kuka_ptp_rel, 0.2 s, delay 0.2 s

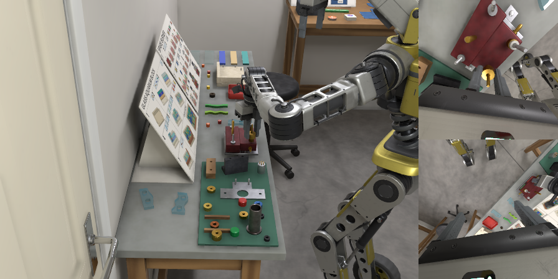R joints 132 7 -91 84 -49 98 -101, 339 36 363, 0 0 -100, 0 100 0, 110. L joints 62 71 -67 117 80 -91 -162, 374 310 66, 0 0 -100, -45 -90 0, 26. Torso joints 417. Camera -366 1484 889, 53 -67 -52, -78 -62 1

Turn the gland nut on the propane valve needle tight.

L: PTP_REL {A1 -0.02, A2 0.00, A3 0.01, A4 0.01, A5 0.00, A6 0.00, A7 -0.07}
L: GRIP(0.0)
